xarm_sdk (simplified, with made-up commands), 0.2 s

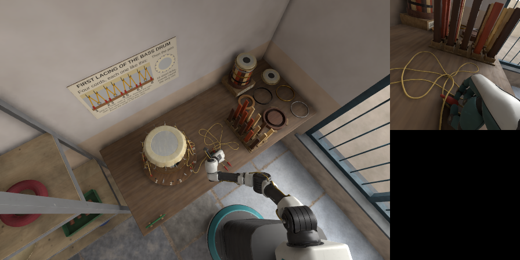R 220 -629 4, 17 -37 -92, -91 -41 0, 2, tips 17 34 106, 18 58 108, 7 45 63, -10 43 56, -22 42 51. Base. Camera 437 -241 1405, -6 -38 -92, -100 7 3
arm.set_servo_cartesian([220.4, -629.0, 4.0, -179.9, -23.7, -65.8])
arm.set_gripper_position(17)
arm.move_thumb(17.1, 34.2, 106.0)
arm.move_index(18.4, 57.7, 107.8)
arm.move_middle(6.6, 44.6, 62.7)
arm.move_ring(-10.0, 42.6, 55.9)
arm.move_little(-21.9, 41.9, 50.7)
base.move(0.0, 0.0, 0.0)

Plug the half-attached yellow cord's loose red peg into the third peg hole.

arm.set_servo_cartesian([217.7, -624.3, 8.8, -179.7, -19.0, -65.9])
arm.set_gripper_position(5)
arm.move_thumb(18.1, 38.4, 104.6)
arm.move_index(19.4, 52.6, 105.5)
arm.move_middle(6.6, 44.7, 62.6)
arm.move_ring(-10.1, 42.9, 55.8)
arm.move_little(-21.5, 41.9, 50.6)
base.move(0.1, 0.1, 0.0)
